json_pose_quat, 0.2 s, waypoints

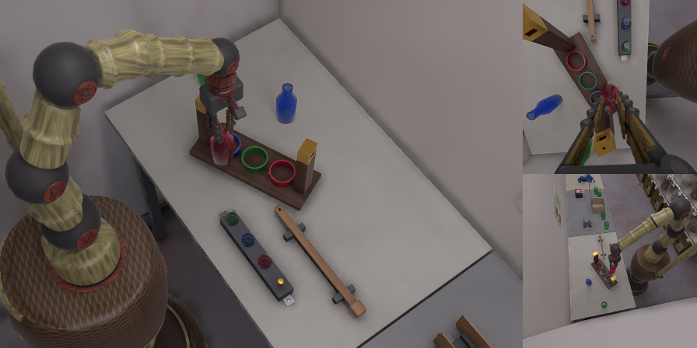R 428 185 234, -2 0 -100, -97 -26 2, 27. Base. Camera 178 -769 1756, 17 46 -87, 95 -33 1
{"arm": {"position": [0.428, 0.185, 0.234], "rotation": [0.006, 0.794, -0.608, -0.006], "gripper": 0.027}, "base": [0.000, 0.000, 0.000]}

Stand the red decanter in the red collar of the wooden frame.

{"arm": {"position": [0.472, 0.164, 0.227], "rotation": [0.004, 0.844, -0.537, -0.002], "gripper": 0.018}}
